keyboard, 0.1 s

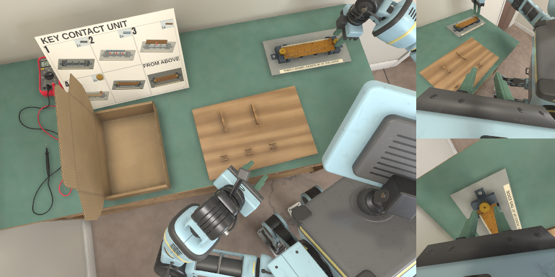R 494 984 636, -5 100 1, 0 1 -100, 36. L 134 782 105, 57 61 55, 69 0 -72, 40. Base. Camera 1049, 1 97 24, 100 -1 0

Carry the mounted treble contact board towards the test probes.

R> a3 r4 s1 i1 q6 j1 z39
